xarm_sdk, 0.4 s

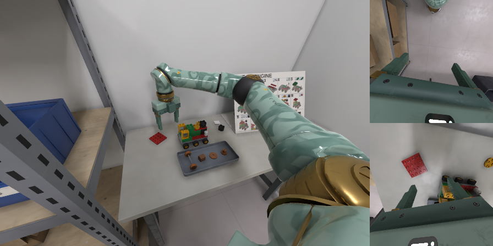R 595 -309 95, -1 -1 -100, -3 -100 1, 78. L 225 463 152, 0 -1 -100, -86 50 0, 110. Base. Head -42 36. Camera 205 -58 428, 60 -54 -59, -67 -74 0
right.set_servo_cartesian([595.4, -309.3, 95.2, 179.6, 0.8, -2.0])
right.set_gripper_position(601)
left.set_servo_cartesian([225.2, 463.3, 152.1, 180.0, -0.5, -120.2])
left.set_gripper_position(850)
base.move(0.0, 0.0, 0.0)
head.move(-42.0, 35.9)

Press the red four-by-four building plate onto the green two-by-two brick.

right.set_servo_cartesian([632.2, -265.9, 49.6, 179.7, 0.2, 7.3])
left.set_servo_cartesian([225.0, 463.2, 152.1, 180.0, -0.5, -120.2])
